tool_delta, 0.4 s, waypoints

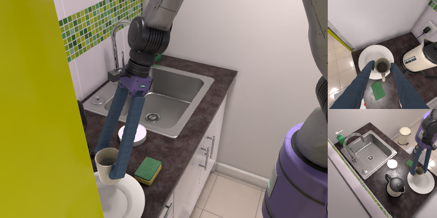R -171 671 607, -32 93 -20, -56 -1 83, 82. Camera 1717, 0 61 79, 100 0 0

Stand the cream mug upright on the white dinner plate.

R545455538501501500480
